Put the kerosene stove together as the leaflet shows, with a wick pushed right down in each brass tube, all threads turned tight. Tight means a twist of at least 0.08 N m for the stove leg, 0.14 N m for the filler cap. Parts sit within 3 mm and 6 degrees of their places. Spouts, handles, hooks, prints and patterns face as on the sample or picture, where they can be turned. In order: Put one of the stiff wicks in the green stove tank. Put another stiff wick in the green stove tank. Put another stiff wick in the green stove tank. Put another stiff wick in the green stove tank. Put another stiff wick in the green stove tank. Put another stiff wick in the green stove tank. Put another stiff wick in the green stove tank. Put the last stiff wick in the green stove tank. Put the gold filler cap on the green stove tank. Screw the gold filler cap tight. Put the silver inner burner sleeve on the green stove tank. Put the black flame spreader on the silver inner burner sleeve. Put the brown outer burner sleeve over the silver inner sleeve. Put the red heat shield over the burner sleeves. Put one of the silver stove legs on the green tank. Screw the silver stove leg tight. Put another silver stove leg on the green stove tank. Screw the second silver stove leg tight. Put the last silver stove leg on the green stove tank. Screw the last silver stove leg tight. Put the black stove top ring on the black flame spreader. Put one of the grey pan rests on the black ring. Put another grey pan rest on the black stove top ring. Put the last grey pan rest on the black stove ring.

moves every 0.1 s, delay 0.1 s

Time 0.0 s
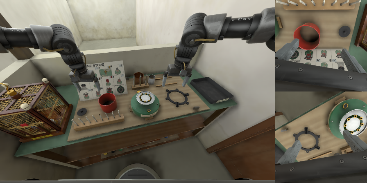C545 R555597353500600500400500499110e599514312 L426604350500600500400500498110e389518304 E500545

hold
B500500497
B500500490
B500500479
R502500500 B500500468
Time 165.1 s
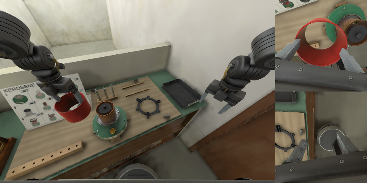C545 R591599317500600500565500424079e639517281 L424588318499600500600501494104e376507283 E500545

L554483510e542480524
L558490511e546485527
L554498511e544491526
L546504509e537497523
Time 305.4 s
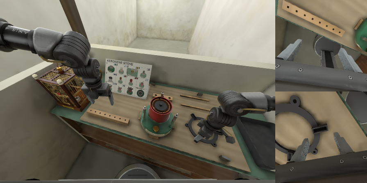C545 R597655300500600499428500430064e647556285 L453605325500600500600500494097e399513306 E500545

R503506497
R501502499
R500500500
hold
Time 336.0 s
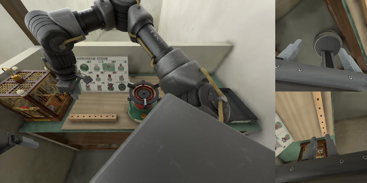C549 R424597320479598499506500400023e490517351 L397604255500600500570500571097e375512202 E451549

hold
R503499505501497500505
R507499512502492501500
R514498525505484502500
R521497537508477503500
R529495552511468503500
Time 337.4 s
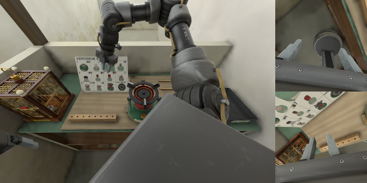C549 R455592378465593509592536484028e540520369 L397603255500600500570500571097e375512202 E451549

R537493568522458500500
R536494565521460499500
R533494561521463499500
R529495553519468498500e519514502
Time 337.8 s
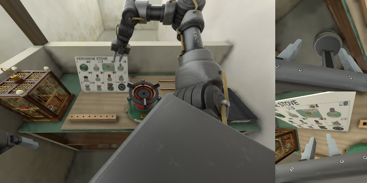C549 R468590403458590513585533542028e554524370 L397603255500600500570500571097e375511201 E451549

R526496547517472499500
R524499544516474498500
R525501546517473498500e505510502
R525502547518473498500e502511503
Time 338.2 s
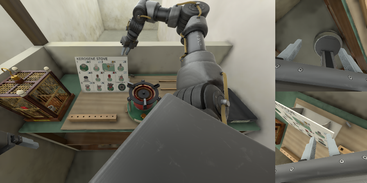C549 R477589419455588516567521571028e558529370 L397604255500600500570500571097e375512202 E451549

R525505545517474498500e499513504
R519513535514480498500e498513504
R513525523510486498500
R506536512506493499500
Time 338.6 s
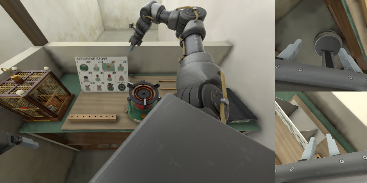C549 R485592435451585519542503591028e557534372 L397604255500600500570500571097e375512202 E451549

R503542504
R501545500
R500546499500500500500
R500546500
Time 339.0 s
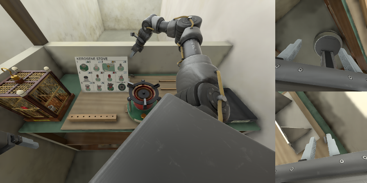C549 R486609437451585520538500593028e558542373 L397604255500600500570500571097e375512202 E451549

R500546500
R500546500
R500546499
R500545500
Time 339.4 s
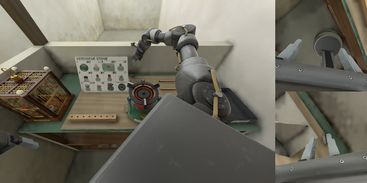C549 R486626437451585520538500593028e557551375 L397604255500600500570500571097e375512202 E451549

R500546500
R500543500
R500538499
R500527500
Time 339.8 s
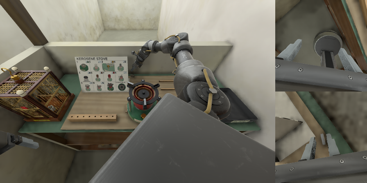C549 R486644437451585520538500593028e554559375 L397604255500600500570500571097e375512202 E451549

R501518499
R500507500
R500503499
hold
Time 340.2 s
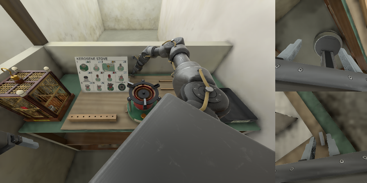C549 R486650437451585520538500593028e552562375 L397604255500600500570500571097e375512202 E451549

hold
hold
R500504500500499500500
R500509500500498500500
R499515500500497500500
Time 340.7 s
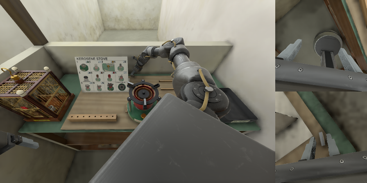C549 R486652437451585519537500593028e552563375 L397604255500600500570500571097e375512202 E451549

R500518500
R500517500
R500512499500500500472
R499505499
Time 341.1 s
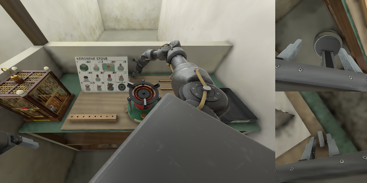C549 R486657437450585518535500594028e549567375 L397604255500600500570500571097e375512202 E451549

hold
R500500500
hold
hold
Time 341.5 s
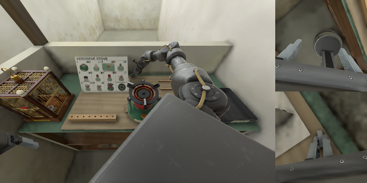C549 R486658437450585519535500594009e549568375 L397604255500600500570500571097e375512202 E451549

R501499500
R501493500
R501485498500499500500
R505474490500497500500
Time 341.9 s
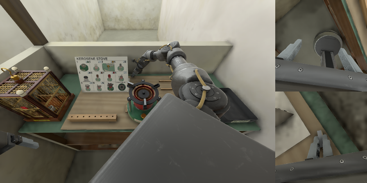C549 R486656437450585518535500594009e550566375 L397604255500600500570500571097e375512201 E451549

R511466480499494499500e527472499
R521461465499489498500
R527460452499485497500
R533460444499482497500
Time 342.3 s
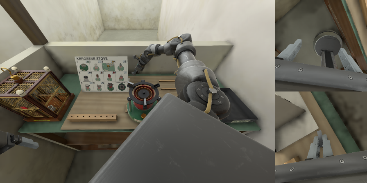C549 R494640423451586511520499598009e565555373 L397603255500600500570500571097e376511202 E451549

R534458440499481497500
R534458440499481498500
R534458440499480498500
R534459441499480499500
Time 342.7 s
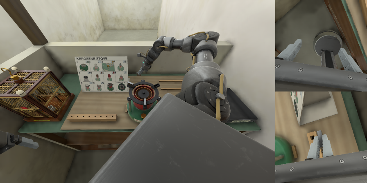C549 R508624400452588499496499600009e587553364 L397603255500600500570500571097e375511202 E451549

R534459440498480499500
R534458440498481500500
R533460442498482501500
R527468454499485501500e522505481 Le500500501
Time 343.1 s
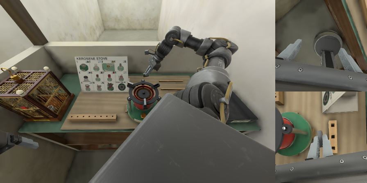C549 R521609379453587486472500596009e601559355 L397603255500600500570500571097e375511202 E451549

R519477466499489501500e516493486 Le500500501
R514483475498491500500e513485488
R512484477499492500500e511487488
R514483475499492501500e515488486
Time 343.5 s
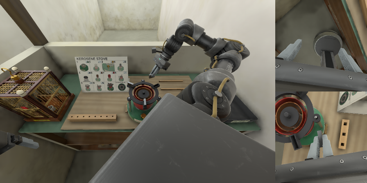C549 R527602369454587480461501592009e607555349 L397604255500600500570500571097e375512202 E451549

R518482469499490502500e517488481
R520484466499489502500e519486478
R518491469499490502500e518487478
R512499477499493502500e514489481
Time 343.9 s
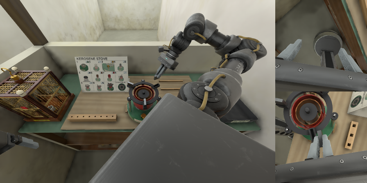C549 R533597358455586474451500587009e613551342 L397603255500600500570500571097e375512202 E451549

R506506487499496501500e510490487
R502509495
R501507499
hold
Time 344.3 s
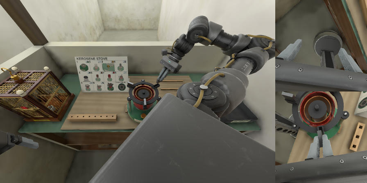C549 R535600355455585472448501585009e616548338 L397603255500600500570500571097e375512202 E451549

hold
hold
R495501497
R491502495e499497502
R488504493e498496503
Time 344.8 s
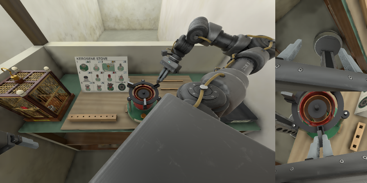C549 R534600354455585472448500585009e616548339 L397603255500600500570500571097e375512202 E451549

R489506492e499496502
R492509494e499497501
R497511497e500500500
R500511500e501500499
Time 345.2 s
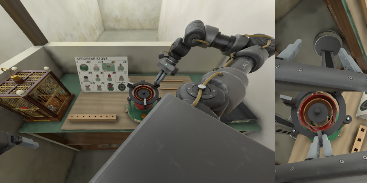C549 R530603352455585472448501585009e615547339 L397603255500600500570500571097e375512202 E451549

R500509501
R500506500
hold
hold
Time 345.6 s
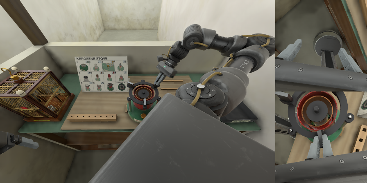C549 R530606352455585472448500585009e615547339 L397603255500600500570500571097e375512202 E451549

R500501500500500500500
hold
R500501500500500500514
hold
hold
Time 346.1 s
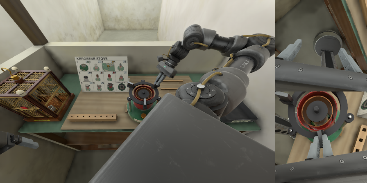C549 R530606352455585472448500585023e615547339 L397603255500600500570500571097e375512202 E451549

hold
R500496499
R500491499
R499482501
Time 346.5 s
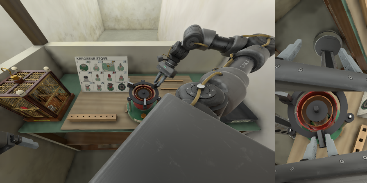C549 R530605352455585472448500585023e615547339 L397603255500600500570500571097e375512202 E451549

R497473504501500499500e495492505
R490471510502500497500e487488515
R481479517503500495500e474494529
R477489520503500494500e468504536
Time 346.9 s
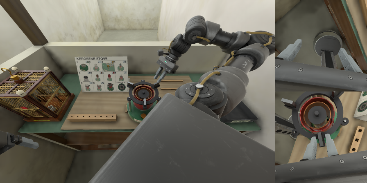C549 R527595356458587474448500585023e610544344 L397603255500600500570500571097e375512202 E451549

R482497517502500495500e473508529
R489501513502500496500e481505519
R492501509502500498500e488499511
R492500508502500498500e488496510
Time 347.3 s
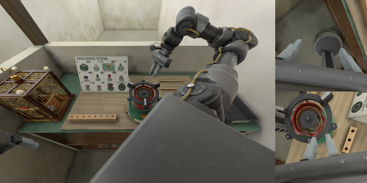C549 R521595361463590477448501585023e602546353 L397603255500600500570500571097e375512201 E451549

R491500508502500498500e489491508
R490501509502500497500e489486507
R491501509e491480503
R491500509501500498500e489474502
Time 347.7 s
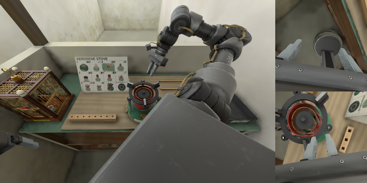C549 R518595364465591479448500585023e598541355 L397604255500600500570500571097e375512202 E451549

R491500508502500498500
R491500508502500497500
R486500513503500496500
R478501523504500494500
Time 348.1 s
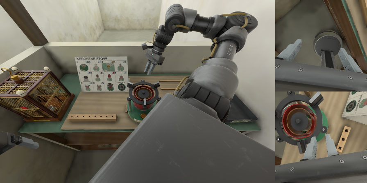C549 R515595367468593480448500585023e592529356 L397603255500600500570500571097e375512202 E451549

R470502530505500492500
R463503536506500490500
R457502543507501489500
R453503547508500488500
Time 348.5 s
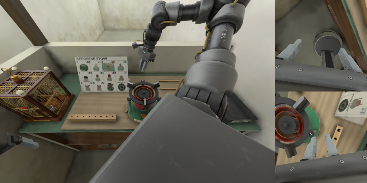C549 R503596379479597487448501585023e568511360 L397603255500600500570500571097e375512202 E451549

R455502545508500488500
R461502539507500489500
R469501531506500492500
R478500524505500494500e455503501
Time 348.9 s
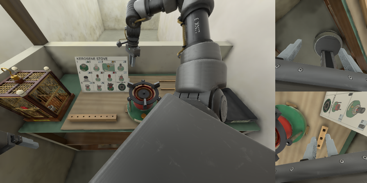C549 R487597394495600495448501585023e537505361 L397604255500600500570500571097e376512202 E451549

R486499516504501496500e473506502
R493499509
R497500504
hold
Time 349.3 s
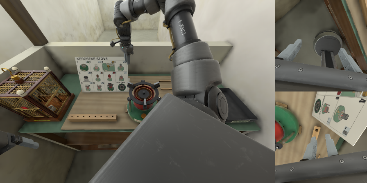C549 R481598400500600499448500586023e529507362 L397604255500600500570500571097e375512202 E451549

hold
hold
hold
hold
